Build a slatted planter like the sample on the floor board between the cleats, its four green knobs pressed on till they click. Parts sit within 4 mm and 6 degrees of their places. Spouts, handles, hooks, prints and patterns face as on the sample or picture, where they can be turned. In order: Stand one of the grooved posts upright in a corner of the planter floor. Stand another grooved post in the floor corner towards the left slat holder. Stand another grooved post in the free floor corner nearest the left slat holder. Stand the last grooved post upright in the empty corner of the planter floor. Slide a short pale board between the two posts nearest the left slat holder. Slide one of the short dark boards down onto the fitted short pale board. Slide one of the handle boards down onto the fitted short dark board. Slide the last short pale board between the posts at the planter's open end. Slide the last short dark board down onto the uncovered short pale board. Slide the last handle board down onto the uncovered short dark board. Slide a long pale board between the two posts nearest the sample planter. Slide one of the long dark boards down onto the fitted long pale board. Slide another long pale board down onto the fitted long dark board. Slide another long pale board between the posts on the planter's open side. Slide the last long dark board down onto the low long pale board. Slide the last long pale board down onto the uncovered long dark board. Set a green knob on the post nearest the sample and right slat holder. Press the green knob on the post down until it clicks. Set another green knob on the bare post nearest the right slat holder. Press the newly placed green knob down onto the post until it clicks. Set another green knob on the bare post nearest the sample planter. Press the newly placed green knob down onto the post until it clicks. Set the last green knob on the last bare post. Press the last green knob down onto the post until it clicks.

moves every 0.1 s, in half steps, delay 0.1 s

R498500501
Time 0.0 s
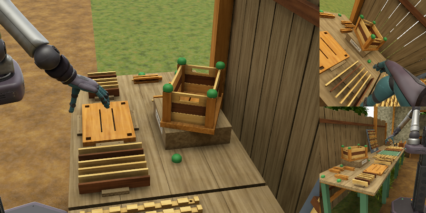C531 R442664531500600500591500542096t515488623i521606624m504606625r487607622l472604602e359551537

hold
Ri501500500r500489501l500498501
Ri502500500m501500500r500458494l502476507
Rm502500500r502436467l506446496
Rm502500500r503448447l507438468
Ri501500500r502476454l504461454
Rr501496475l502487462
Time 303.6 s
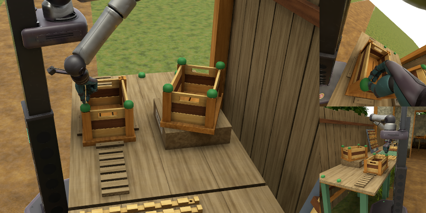C531 R427689585500600500509500600006t515538623i523559625m506559624r490540565l479539559e480577592

R498506501
R498516501
R496526501497500500500
R496534501
R497532503
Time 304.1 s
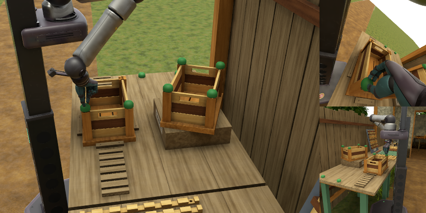C531 R427692585500600500509500600012t515533624i524560625m506560624r490540566l479539560e480580591

R498530501
Rm500501502
Rt501501500m500503502
Rt501506499i499498499m500501501r500500499l500500499
Rt502512497i499495498m500498500r500500497l501500497
Rt503518495i499492497m500495499
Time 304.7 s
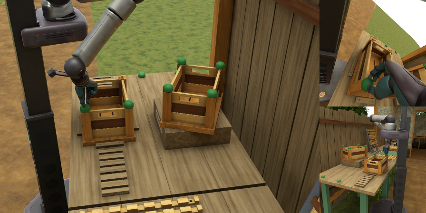C531 R427692585500600498509502600013t514532624i524560625m506560623r490540566l479539559e481579592

R500528500t502513497i499493498m500497500r500500497
R500530500t502507499i499497499m500499501r500500497l500500498
R500532500r500501498l500501498
Rl500501499
Rt502507499
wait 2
R500522500t502506499m501500501r500500501l500500501
R502510499t502500500i500502500m501504502r500500502l500500502e502516499
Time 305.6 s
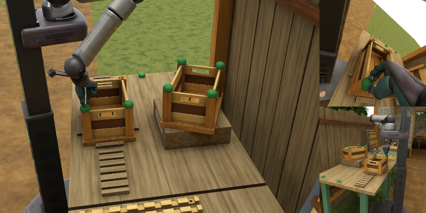C531 R427692585500600498509502600013t514532624i524560625m506560623r490541562l479540556e481579592

R507484502t501485501i501517501m501517503
R515458505t501481501i501520500m500520502r500500502l500500502
R534436515t500481500i500518500m500519501r500500502l500500502
R554428522502502499500t500491500i499508500m500508500
R577438531m500502500r500500502
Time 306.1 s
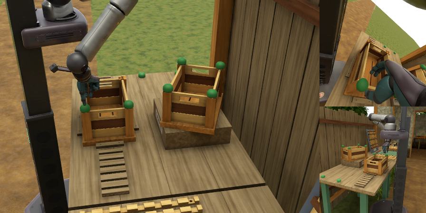C531 R432684587500600499509501600053t515513624i524580625m506581625r490541565l478540559e482572598

R594448537502504499500m500499500r500499501l500499501
R605456541500504500500
R609460543500506500500
R612462543
R612462543502506499500l501500500
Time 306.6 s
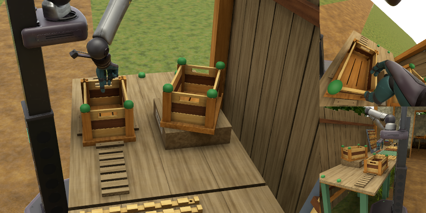C531 R453675594500600499512501599053t515513624i523581626m506581625r490540566l478539560e483558617

R612462543e488456580
R612462543502506499500
R612462543
R610464544500506500500
R606466548
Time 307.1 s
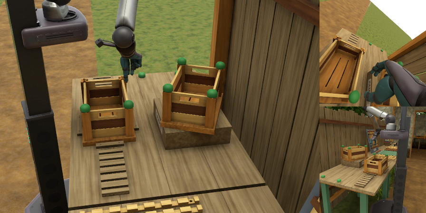C531 R476667603500600500516501599053t515513624i523581626m506581625r490540566l479539560e480549632

R601470552500506500500
R594476562502506499500
R586480571500508497500
R577486582500508497500
R571492590500508497500
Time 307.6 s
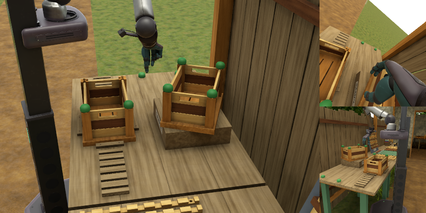C531 R496662616500600500520501598053t515513624i523581626m506581625r490540566l479539560e476545643

R561498600500508500500
R552504608500510500500
R546510619500510500500
R537516627502512499500
R531520632502512499500e474504571
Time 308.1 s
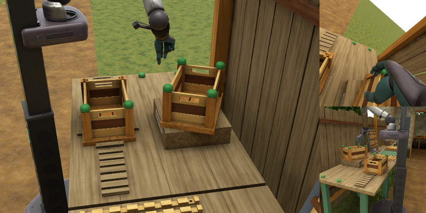C531 R507663638499600499527501596053t515513624i523581626m506581625r490540566l479539560e472543655

R528522635502512499500
R528522638502512499500
R526524639500510500500
R526524639499512498500
R526524639499512498500
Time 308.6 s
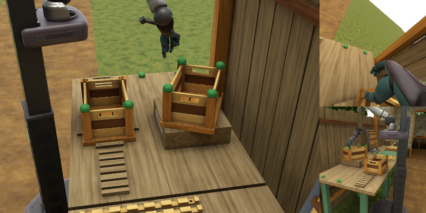C531 R513668667499600500534501594053t515513624i523581626m506581625r490540566l479539560e467545669

R526522639500512497500
R525522638502512499500
R525524638502512499500
R528524638502512499500
R528522638502510499500e479542555
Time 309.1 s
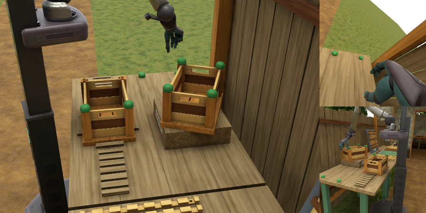C531 R519674695500600499542501591053t515513624i523581626m506581625r490540566l479539560e462550680

R528522638502510499500
R528522638502512499500
R528522638502512499500
R526522636502512499500
R526522636502512499500
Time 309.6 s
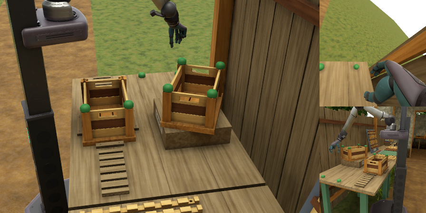C531 R525679724499600500549500587053t515513624i523581626m506581625r490540566l479539560e458560690

R526522636502512499500
R528522635502512499500
R524520625502510499500
R522518611500510497500
R516514582
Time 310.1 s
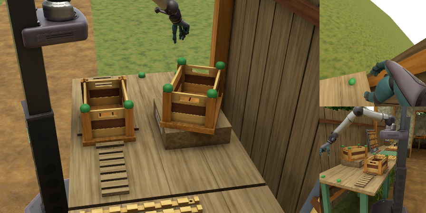C531 R531683751500600500556500583053t515513624i523581626m506581625r490540566l479539560e454577699

R509508556
R504504529500502500500
hold
hold
hold
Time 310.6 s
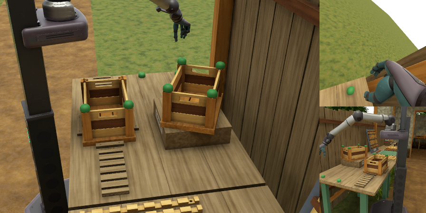C531 R532685759500600499557501582053t515513624i523581626m506581625r490540566l479539560e453585701

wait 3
R500496494
R499496493
R499496493
hold
R499496496
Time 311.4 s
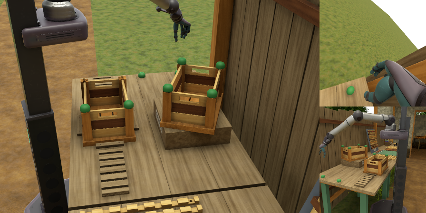C531 R533685758500600500557500582053t515513624i523581626m506581625r490540566l479539560e453585701

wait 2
R499500496
R499508496e500514500
R499520496e500526500
R497536497e503542500
R497550497e502554499
R497558497e502562499
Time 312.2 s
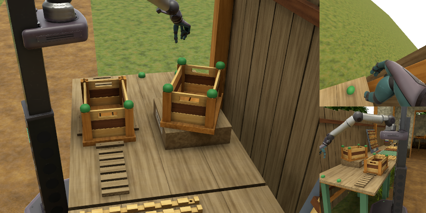C531 R533688758500600499557500582053t515513624i523581626m506581625r490540566l479539560e453589701

R499562496e502566499
R500558497e502564499
R500542497e502550499
R499544496e502550499
R497548497e499552498
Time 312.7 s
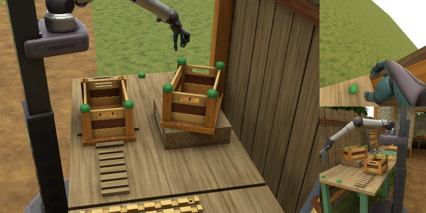C531 R533700758500600499557500582053t515513624i523581626m506581625r490540566l479539560e453601701

R497554497e500560500
R499550498e500558500
R499550496e498558501
R499554496e500560500
R499546496e500552500
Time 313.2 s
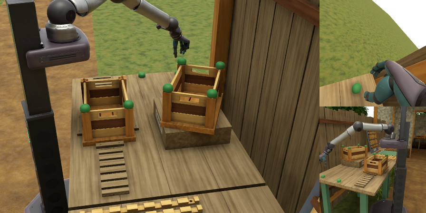C531 R533711758500600499557500582053t515513624i523581626m506581625r490540566l479539560e453612701

R497540497e500546500
R497540497e500546500
R497550497e500556500
R499554498e500562500
R500552497e500560500
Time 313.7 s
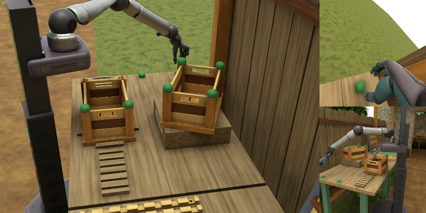C531 R532721758500600499558500582053t515513624i523581626m506581625r490540566l479539560e453622701

R500540497e497548500
R499526496e500534500
hold
hold
R499498498
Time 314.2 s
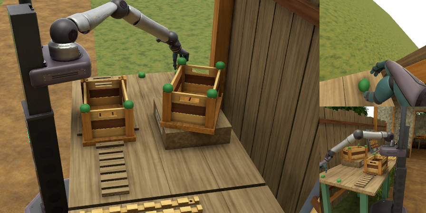C531 R533728758500600499557500582053t515513624i523581626m506581625r490540566l479539560e453628701

hold
hold
R497512497502502499500
R496526495
R498542494
R498550494t500505500i500495500m500495500
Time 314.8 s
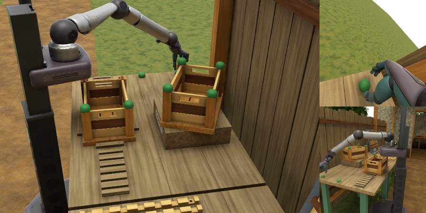C531 R532730758500600500558500581053t515513624i523581626m506581625r490540566l479539560e453630701

R499548496
R499538496t500505500i500495500m500495500
Rt500504500i500494500m500495500
Rt500504500i500494500m500495500
Rt500504500i500494500m500495500
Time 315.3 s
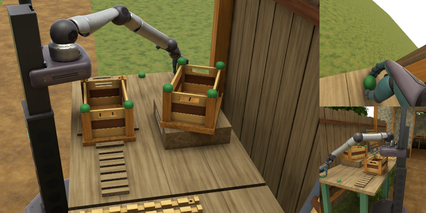C531 R532738758500600500558500581040t515519624i523573626m506574625r490540566l479539560e454636700

Rt500499500i500498500m500495500
Rt500499500m500498500
Rt501508499i500495499m500498499l500500499
Rt501517497i499491498m500496498r500500497l500500498
Rt501519496i499491498m500494498l501500497
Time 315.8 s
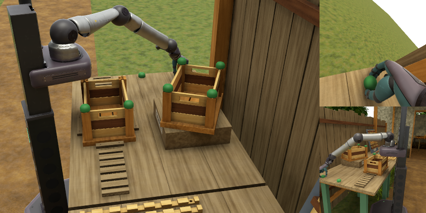C531 R532739758500600500558500581036t515519625i524570626m506570625r490540566l479539559e454636700

Rt501518496i499490498m500493498r500500497
Ri499489497m500492498r500500497l501501497
Rr500500497
R499498498t502518496r500500497l500500498
R499496498r500500497l500500498
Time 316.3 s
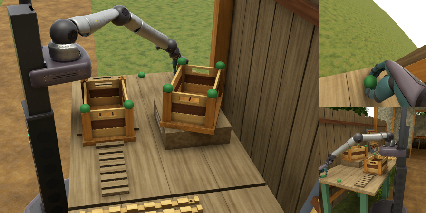C531 R532739758500600500558500581034t515521624i524569625m506570625r491540561l479540555e454636700

Rt502519496l500500498
Rm500492497r500501498l500501498
Rt502520495i498489497r499501498l500501498
hold
hold
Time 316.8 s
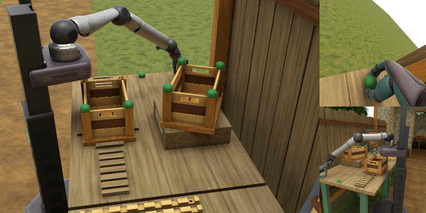C531 R532738758500600500558500581034t515521624i524569625m507569625r490541557l479541552e454636700

R496484495501498502500r500501499l500501499
R494468490501496502500
R486440481500492500500
R477420467500488500500r500502499
R465400454500482500500
